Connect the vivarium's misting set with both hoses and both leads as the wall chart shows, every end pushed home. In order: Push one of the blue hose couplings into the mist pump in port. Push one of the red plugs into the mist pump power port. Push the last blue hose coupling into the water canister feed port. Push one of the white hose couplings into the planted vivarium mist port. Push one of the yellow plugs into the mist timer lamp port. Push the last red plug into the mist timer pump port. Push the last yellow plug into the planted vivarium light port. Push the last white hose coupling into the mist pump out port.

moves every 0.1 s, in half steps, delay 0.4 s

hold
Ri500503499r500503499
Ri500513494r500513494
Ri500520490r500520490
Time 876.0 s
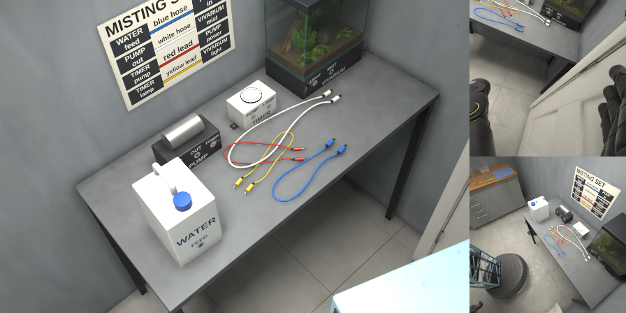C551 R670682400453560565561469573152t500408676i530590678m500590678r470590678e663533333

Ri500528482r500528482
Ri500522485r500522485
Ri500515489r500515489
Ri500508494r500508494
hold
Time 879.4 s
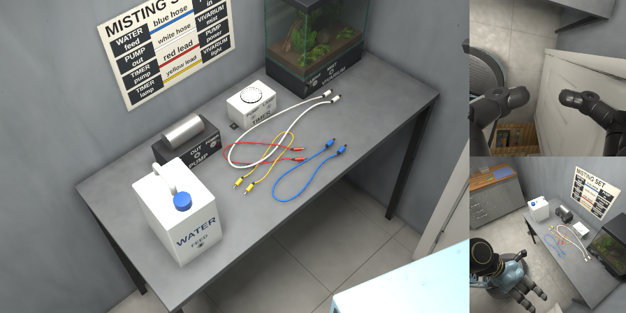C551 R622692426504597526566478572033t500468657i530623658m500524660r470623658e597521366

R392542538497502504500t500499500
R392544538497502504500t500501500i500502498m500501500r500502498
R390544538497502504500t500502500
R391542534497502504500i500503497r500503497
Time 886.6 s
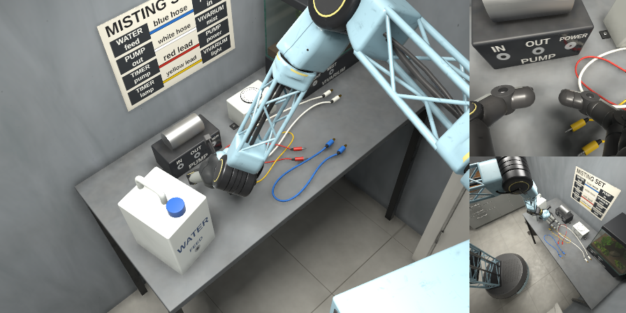C551 R471763448479570568595497532028t500473658i530622659m500524660r470622659e545614416

R613490530501556492500
R613490530499556494500
R613492530499558494500
R612496532499556494500
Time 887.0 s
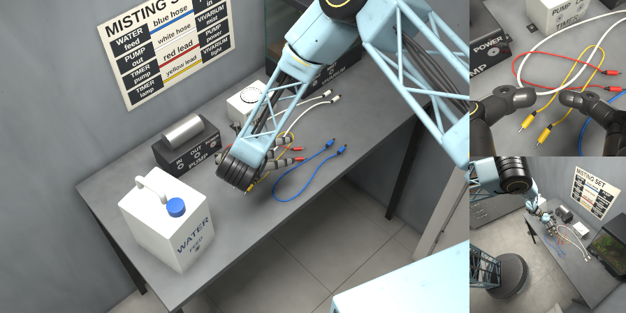C551 R493759453507570571600494496027t500474658i530622659m500524660r470622659e549613418

R610504531497554493500e551522513
R604510530497548495500e555530513
R585518525498532498500e543524509
R559522520
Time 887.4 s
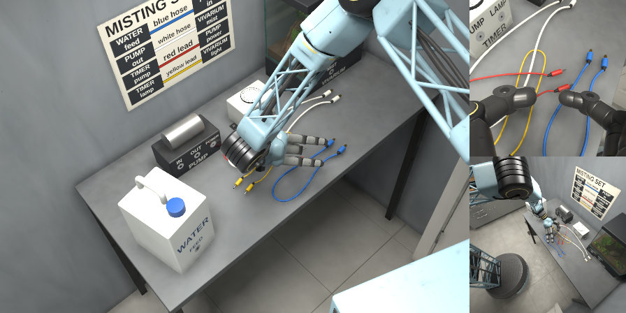C551 R518757460538569561589490456027t500474658i530622659m500524660r470622659e557613420

R529516511500504498500
R510506504
R500500502500500500500
R500498500
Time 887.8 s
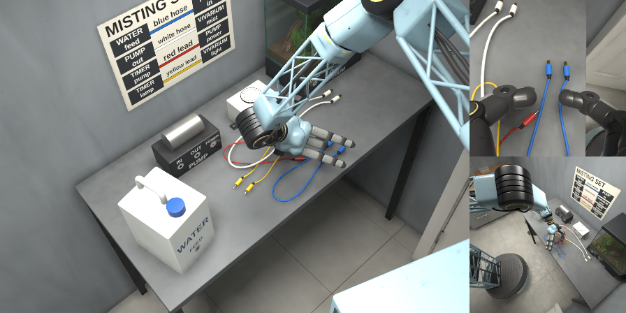C551 R541760466558569544569487429027t500474658i530622659m500524660r470622659e569618423

R502500502
R514516511500498500500
R527534519500496500500
R540552527502496502500
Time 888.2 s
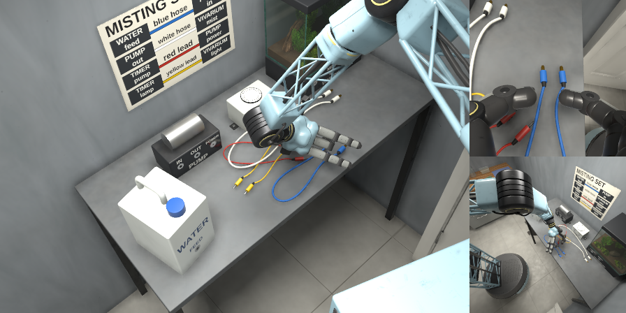C551 R543762467559569543569486429027t500474658i530622659m500524660r470622659e569619423

R548560531502494502500
R538552525
R522540514
R509530506500498502500
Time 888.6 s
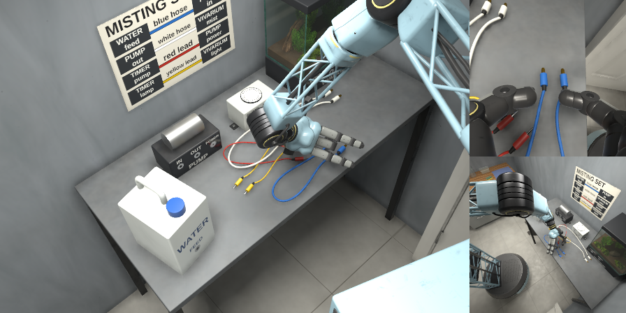C551 R547766470558569544570486430027t500474658i530622659m500524660r470622659e571624424

R504524503
R500514500
hold
hold
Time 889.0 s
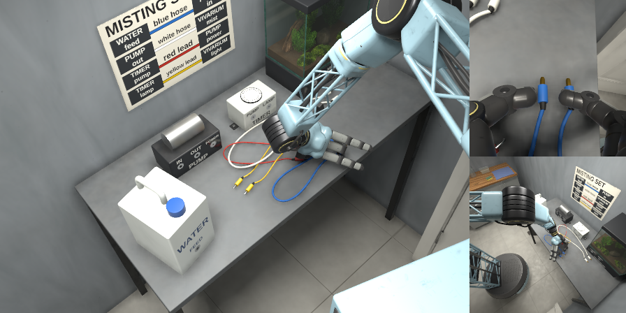C551 R554776475557569546571487431027t500474658i530622659m500524660r470622659e573630424

hold
Rm500500501
hold
hold
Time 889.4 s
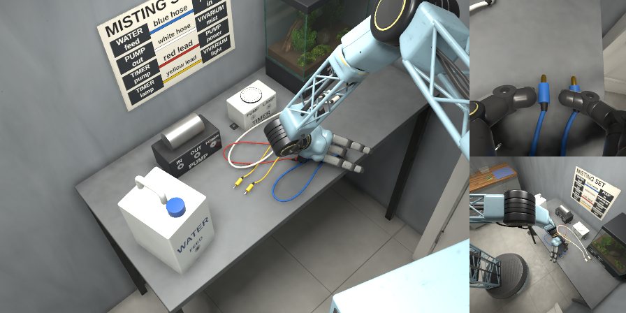C551 R554780475556569546572487432027t500474658i530622659m500524660r470622659e573632424

hold
Rt500501500i500502498m500498500r500502498
Rt500505500m500495500
Rm500495500
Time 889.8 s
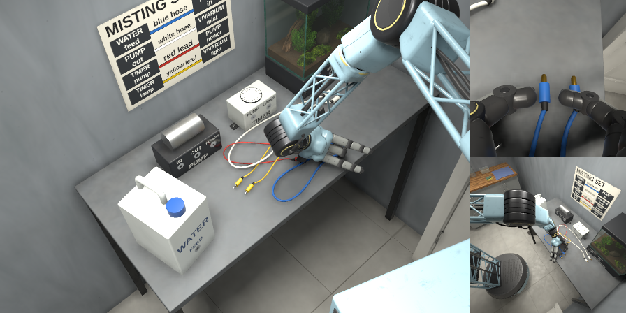C551 R554780475556569546572487432027t500474658i530622659m500524660r470622659e573632424

Ri500503497m500495500r500503497
Rt500503500m500495500
Rt500503500m500495500
Rt500503500m500495500
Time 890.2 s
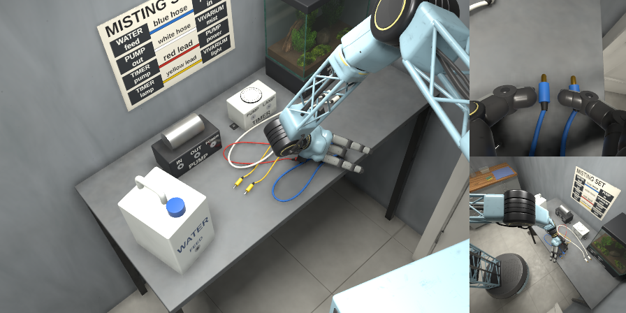C551 R554780475556569546572487432024t500475658i530622660m500522660r470622660e573632424

Rt500504500m500495500
Rt500504500m500495500
Rt500501499m500497499
Rt500504496i500501499m500491494r500501499
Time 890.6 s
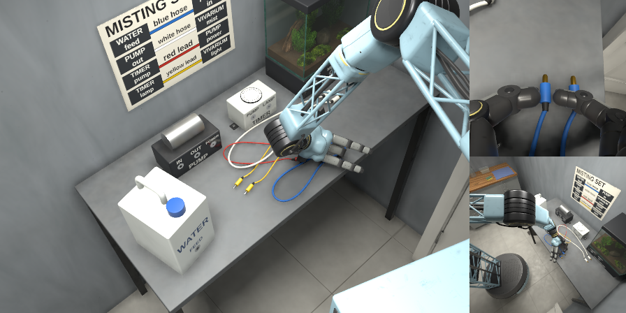C551 R554780475556569546572487432013t500479658i530621660m500516660r470621660e573632424

Rt500508494i500497503m500485490r500497503
Rt500510494i500493505m500484490r500493505
Rt500508496i500491506m500487493r500491506
Rt500507497i500492506m500489495r500492506
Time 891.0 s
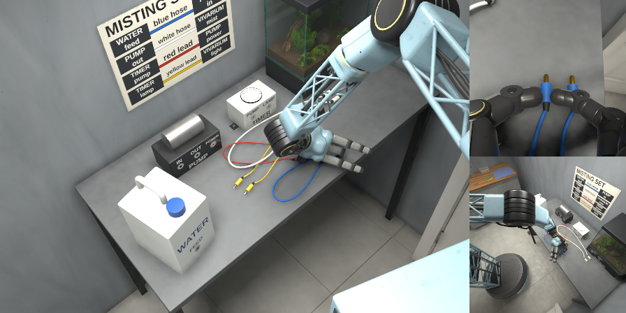C551 R554780475556569546572487432008t500482659i530621661m500513661r470621661e573632424

Ri500492505r500492505
Ri500492505m500489494r500492505
Ri500506495r500506495
Ri500513491r500513491
